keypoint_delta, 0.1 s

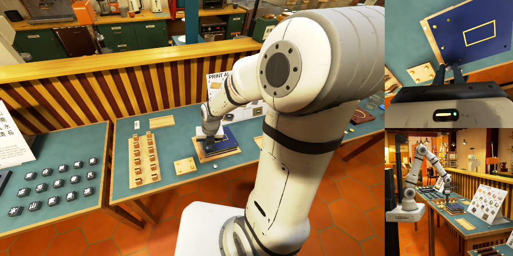R 71 585 394, 0 100 1, 100 0 4, 20. Base. Head 9 49. Camera 667, 0 75 66, 100 0 0

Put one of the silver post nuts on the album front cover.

R500502500519500501481500499 E500500
